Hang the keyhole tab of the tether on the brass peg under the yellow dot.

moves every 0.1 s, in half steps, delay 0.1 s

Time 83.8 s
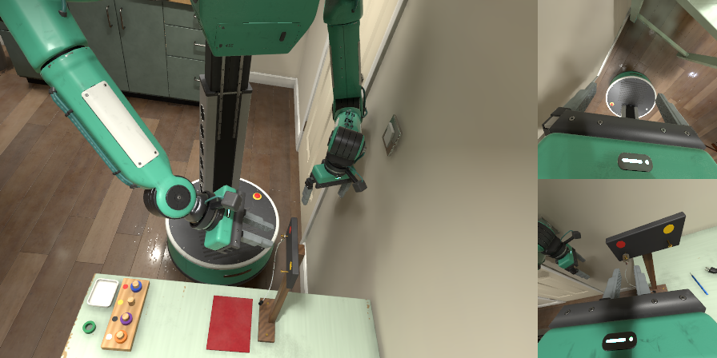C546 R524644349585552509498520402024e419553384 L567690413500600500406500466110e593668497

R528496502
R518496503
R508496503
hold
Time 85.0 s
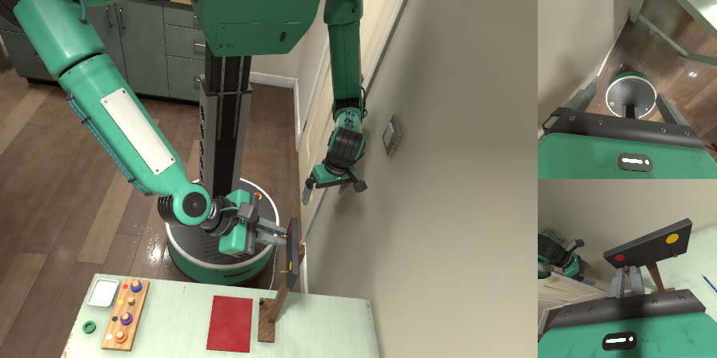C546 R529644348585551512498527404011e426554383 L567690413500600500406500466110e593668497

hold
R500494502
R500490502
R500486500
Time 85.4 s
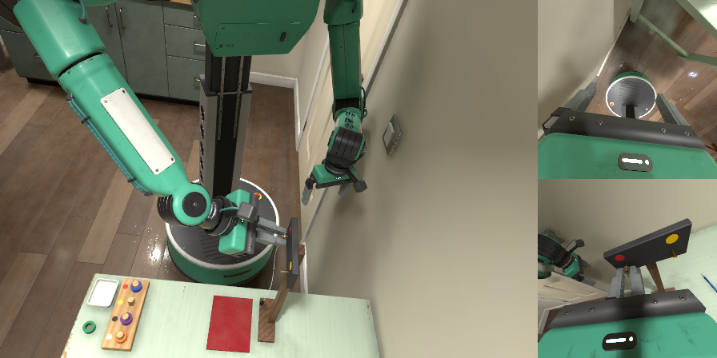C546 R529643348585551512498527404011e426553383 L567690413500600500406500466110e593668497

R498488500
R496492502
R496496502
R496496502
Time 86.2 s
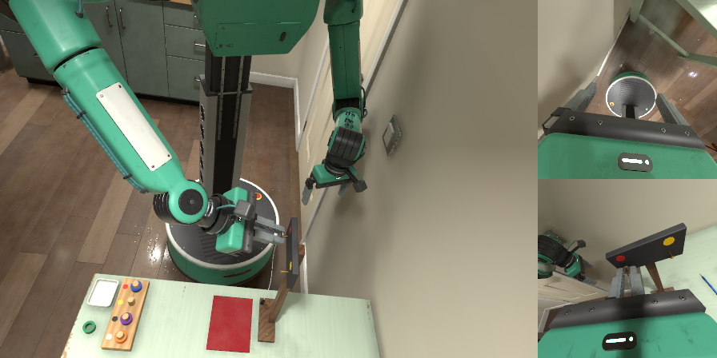C546 R528642348585551512498527404011e425552383 L567690413500600500406500466110e593668497

hold
R500498504
hold
hold
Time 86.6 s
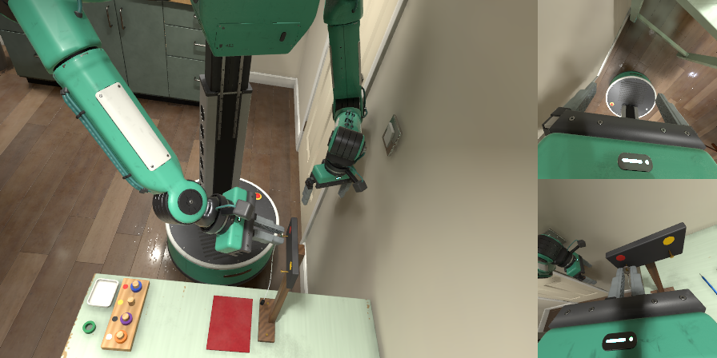C546 R528642348585551512498527404011e425552383 L567690413500600500406500466110e593668497

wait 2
R494498504
R488498501
R480496495
R479496485e490512499
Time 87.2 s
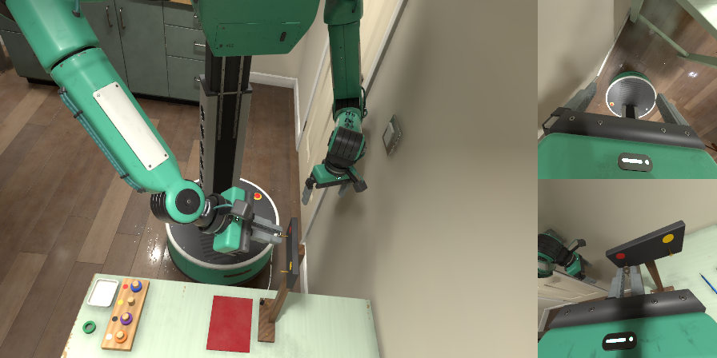C546 R526642348585551512498527404011e423552384 L567690413500600500406500466110e593668497

R482498471e498518496
R487500459e513518493
R495498454
R499498452
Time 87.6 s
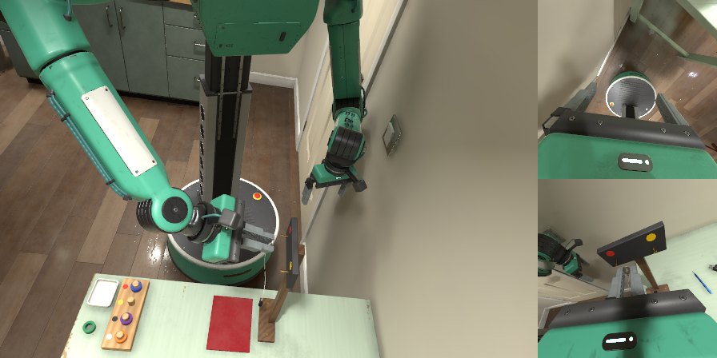C546 R522642340585551513498527404011e424555383 L567690413500600500406500466110e593668497

R505498454
R509498463
R514496473
R515496485498502500500
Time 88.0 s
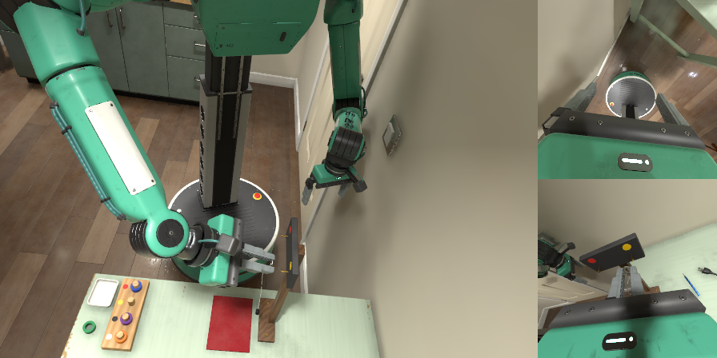C546 R524642330585551513498527404011e430558381 L567690413500600500406500466110e593668497

R510498495
hold
hold
hold
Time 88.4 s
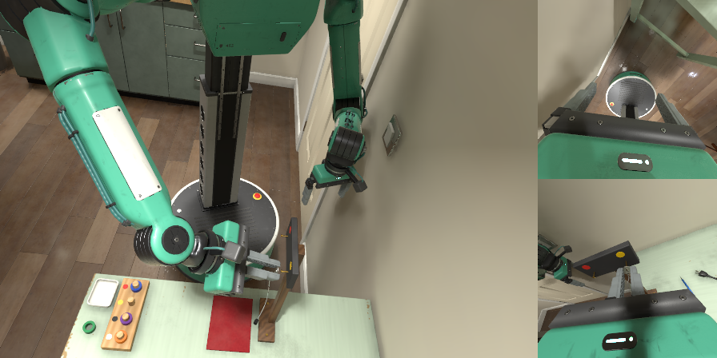C546 R526642329585551512497526404011e431558381 L567690413500600500406500466110e593668497

hold
hold
hold
hold
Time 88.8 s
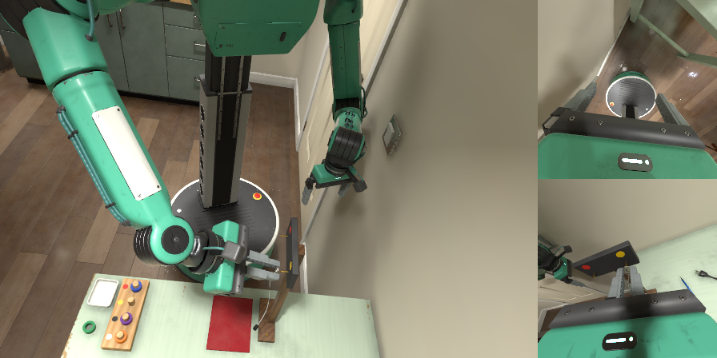C546 R525642329585551512497526404011e431558381 L567690413500600500406500466110e593668497

hold
hold
R504498502
R510498503
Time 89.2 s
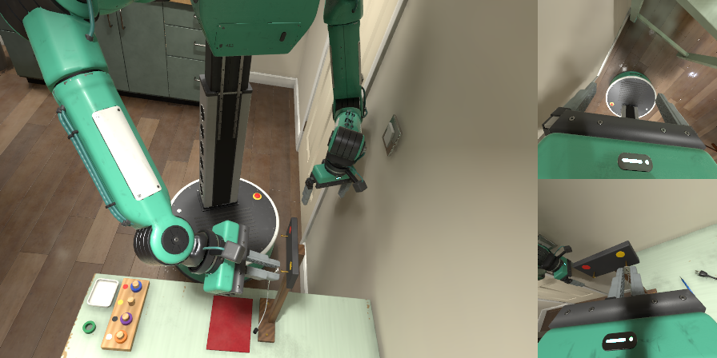C546 R525642329585551512497526404011e431558381 L567690413500600500406500466110e593668497

R512498503
R512498503
R510498503
R510498503
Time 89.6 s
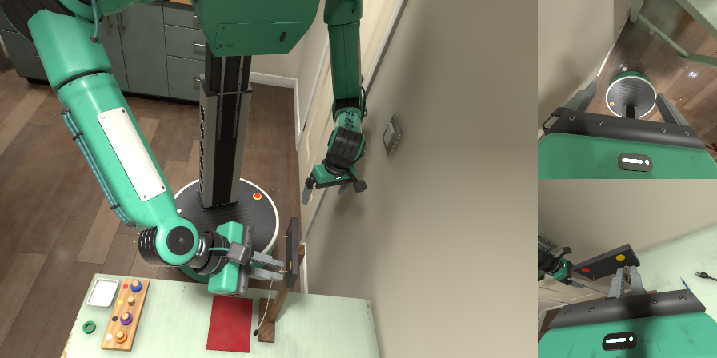C546 R528642329585551512498526404011e433559381 L567690413500600500406500466110e593668497

hold
R504502504
R502506506
R502510506
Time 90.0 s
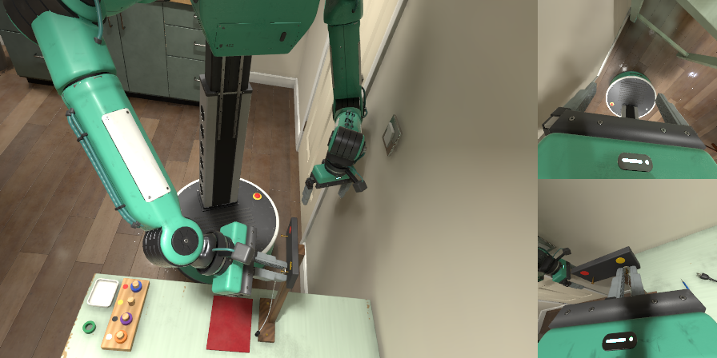C546 R529643329585551512497526404011e433559380 L567690413500600500406500466110e593668497

R502508506
hold
hold
hold
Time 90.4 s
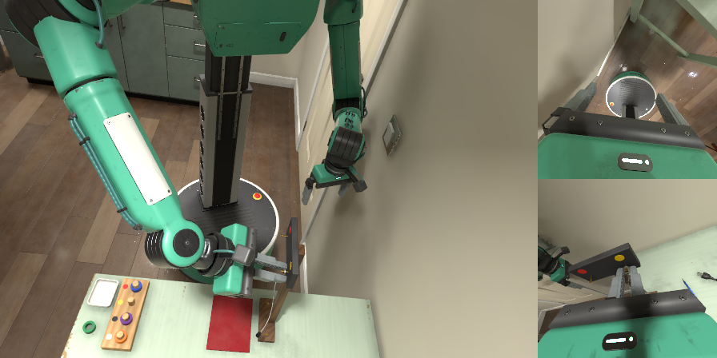C546 R529644329585551512497526404011e433560380 L567690413500600500406500466110e593668497

hold
hold
hold
hold
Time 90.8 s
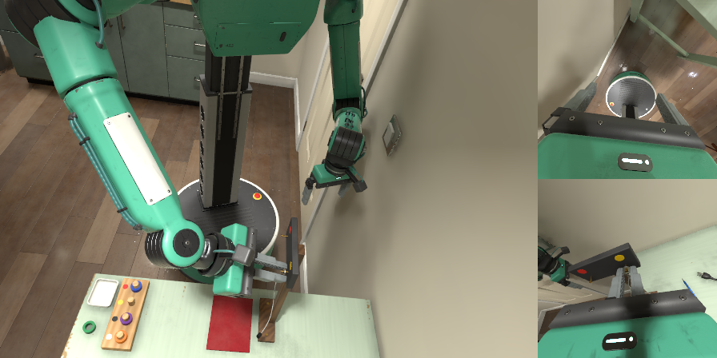C546 R529644329585551512497526404011e433560380 L567690413500600500406500466110e593668497

R500498504500500500510
hold
hold
hold
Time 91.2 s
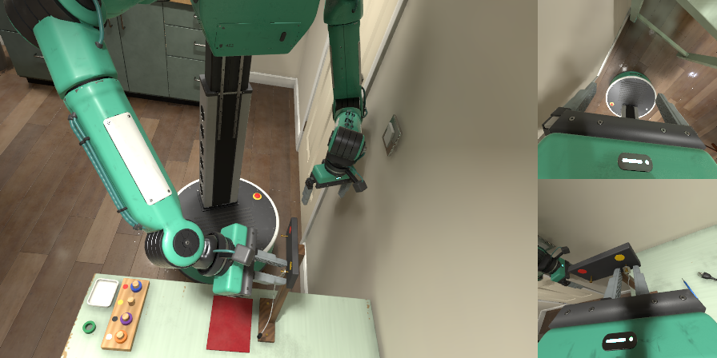C546 R529644329585551512497526404021e433560380 L567690413500600500406500466110e593668497

R500498502500500500504
R494498502
R486498503500500500514
R472496504
